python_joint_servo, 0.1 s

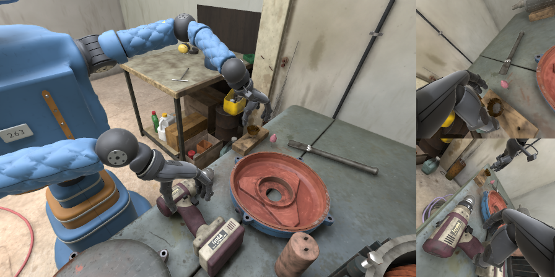R joints 90 -10 -84 56 -110 51 162, 605 185 921, 34 -7 -94, 19 98 0, 61, tips 17 8 124, 27 86 125, 6 86 125, -16 86 121. L joints -48 112 44 92 64 -77 97, 540 576 942, 0 0 -100, -34 -94 0, 72, tips 17 -3 123, 28 -91 124, 6 -91 125, -13 -40 67. Torso joints 301. Camera 838 18 1352, -54 55 -64, 71 70 1
right.servo_j([1.574, -0.169, -1.463, 0.980, -1.912, 0.898, 2.832])
right.gripper.move(0.061)
right.move_thumb(0.017, 0.008, 0.124)
right.move_index(0.027, 0.086, 0.125)
right.move_middle(0.006, 0.086, 0.125)
right.move_ring(-0.016, 0.086, 0.121)
left.servo_j([-0.838, 1.961, 0.763, 1.601, 1.119, -1.350, 1.687])
left.gripper.move(0.072)
left.move_thumb(0.017, -0.003, 0.123)
left.move_index(0.028, -0.091, 0.124)
left.move_middle(0.006, -0.091, 0.125)
left.move_ring(-0.013, -0.040, 0.067)
torso.move(0.301)

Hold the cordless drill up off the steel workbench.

right.servo_j([1.568, -0.169, -1.465, 0.975, -1.914, 0.892, 2.830])
right.gripper.move(0.062)
right.move_index(0.027, 0.085, 0.125)
right.move_middle(0.006, 0.085, 0.125)
right.move_ring(-0.016, 0.087, 0.121)
left.move_index(0.027, -0.091, 0.124)
